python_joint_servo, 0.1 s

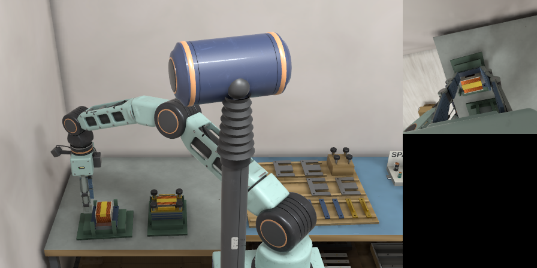R joints -47 57 12 56 -11 67 -33, 429 522 102, 0 1 -100, 100 2 0, 61. Torso joints 347. Base. Camera -963 244 1170, 85 -4 -52, -6 -100 -1
arm.servo_j([-0.817, 1.002, 0.210, 0.986, -0.185, 1.165, -0.582])
arm.gripper.move(0.061)
torso.move(0.347)
base.move(0.000, 0.000, 0.000)

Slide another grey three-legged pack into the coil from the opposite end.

arm.servo_j([-0.735, 0.895, 0.218, 1.120, -0.179, 1.140, -0.640])
arm.gripper.move(0.067)
